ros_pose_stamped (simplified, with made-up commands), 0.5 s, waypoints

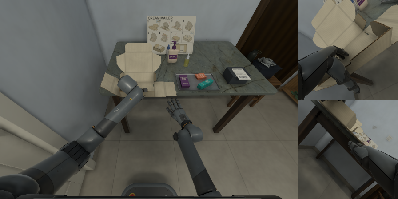R 565 -168 648, 55 6 -83, 80 27 54, 28, tips 58 103 74, 33 142 96, 6 153 101, -22 145 97. L 654 103 764, 5 8 -100, -100 -2 -6, 96, tips 17 13 122, 29 -106 123, 6 -108 124, -18 -107 121. Base. Head 0 50. Camera 123 -1 1333, 65 0 -76, 0 -100 0
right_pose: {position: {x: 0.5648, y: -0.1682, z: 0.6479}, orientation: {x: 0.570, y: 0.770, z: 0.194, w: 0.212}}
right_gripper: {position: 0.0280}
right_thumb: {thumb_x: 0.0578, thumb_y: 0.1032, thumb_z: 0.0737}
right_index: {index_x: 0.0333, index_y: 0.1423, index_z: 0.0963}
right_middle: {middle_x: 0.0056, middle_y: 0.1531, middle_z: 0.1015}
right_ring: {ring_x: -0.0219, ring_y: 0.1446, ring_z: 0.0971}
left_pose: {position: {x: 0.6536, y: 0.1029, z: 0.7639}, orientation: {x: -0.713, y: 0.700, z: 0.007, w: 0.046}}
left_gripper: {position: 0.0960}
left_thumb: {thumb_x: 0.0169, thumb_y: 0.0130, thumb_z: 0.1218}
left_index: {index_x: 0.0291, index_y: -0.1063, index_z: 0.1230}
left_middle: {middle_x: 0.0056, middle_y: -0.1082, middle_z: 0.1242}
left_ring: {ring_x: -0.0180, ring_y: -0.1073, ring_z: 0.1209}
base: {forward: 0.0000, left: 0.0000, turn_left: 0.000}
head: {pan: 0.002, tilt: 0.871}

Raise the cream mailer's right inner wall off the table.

right_pose: {position: {x: 0.5880, y: -0.1845, z: 0.6951}, orientation: {x: 0.530, y: 0.789, z: 0.120, w: 0.285}}
right_gripper: {position: 0.0277}
right_thumb: {thumb_x: 0.0583, thumb_y: 0.1032, thumb_z: 0.0738}
right_middle: {middle_x: 0.0056, middle_y: 0.1526, middle_z: 0.1020}
right_ring: {ring_x: -0.0218, ring_y: 0.1447, ring_z: 0.0972}
left_pose: {position: {x: 0.6515, y: 0.1053, z: 0.7481}, orientation: {x: -0.712, y: 0.702, z: 0.025, w: 0.023}}
left_gripper: {position: 0.0889}
left_thumb: {thumb_x: 0.0166, thumb_y: 0.0123, thumb_z: 0.1221}
left_index: {index_x: 0.0296, index_y: -0.1068, index_z: 0.1234}
left_middle: {middle_x: 0.0056, middle_y: -0.0972, middle_z: 0.1271}
left_ring: {ring_x: -0.0183, ring_y: -0.1073, ring_z: 0.1208}
base: {forward: -0.0002, left: 0.0000, turn_left: 0.000}
head: {pan: 0.002, tilt: 0.869}
